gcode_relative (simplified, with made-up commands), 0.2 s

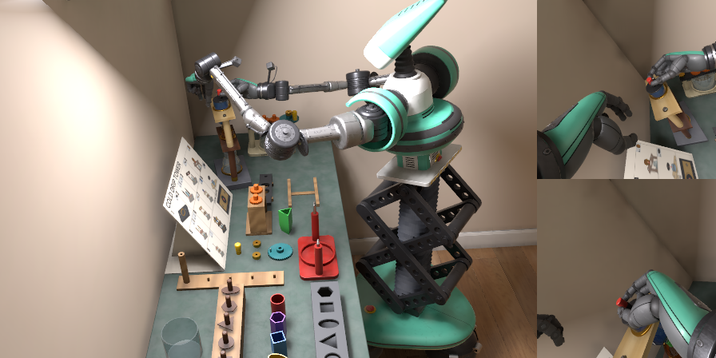R 657 232 361, 41 91 -8, 91 -41 9, 3, tips 16 34 124, 16 60 125, 7 45 63, -10 43 57, -22 42 51. L 595 375 408, 14 -7 -99, -87 47 -16, 32, tips 15 -23 124, 24 -70 125, 6 -70 125, -10 -41 66, -21 -39 60. Base. Camera -701 1622 1226, 54 -64 -54, -79 -60 -8

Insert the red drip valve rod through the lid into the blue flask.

T1 G91 G1 X0.0 Y0.0 Z0.0 A0.0 B0.0 C0.0 S0.0
T1 M100 (thumb) 0.0 -7.5 3.0
T1 M100 (index) -1.6 8.5 2.9
T2 G91 G1 X0.0 Y0.0 Z0.0 A0.0 B0.0 C0.0 S32.0
